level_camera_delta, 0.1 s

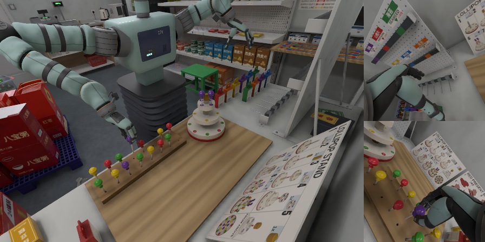R -227 429 475, 0 100 0, 85 0 -53, 20, tips 12 22 104, 17 55 106, 3 53 105. L 233 220 804, 0 100 0, -96 0 28, 81, tips 13 10 103, 18 -89 104, 3 -90 105. Base. Camera 577, -4 61 79, 100 7 0

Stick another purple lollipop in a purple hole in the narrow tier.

R534463500500495500485t501509498i500493498m500497499 L500500500500500500500 B500500500
